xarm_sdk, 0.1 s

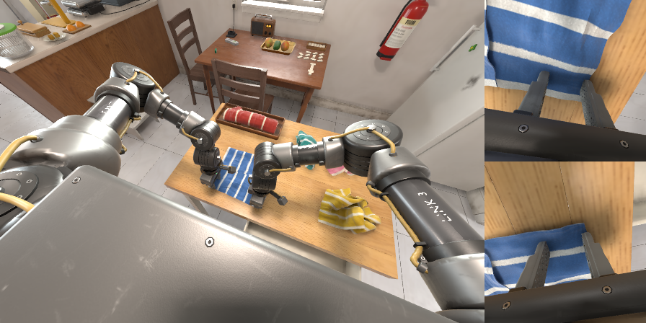R 353 47 854, 0 0 -100, -100 0 0, 43. L 362 255 854, 1 0 -100, -100 0 -1, 41. Base. Camera 114 25 1520, 50 20 -84, 37 -93 0
right.set_servo_cartesian([353.2, 47.3, 853.5, -179.9, -0.1, -89.7])
right.set_gripper_position(332)
left.set_servo_cartesian([362.3, 254.8, 853.6, -179.7, 0.0, -89.9])
left.set_gripper_position(320)
base.move(0.0, 0.0, 0.0)

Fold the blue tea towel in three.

right.set_servo_cartesian([353.8, 46.6, 850.4, -179.9, -0.1, -89.7])
right.set_gripper_position(301)
left.set_servo_cartesian([362.1, 255.7, 851.2, -179.8, 0.0, -89.9])
left.set_gripper_position(321)
base.move(-0.2, 0.0, 0.0)
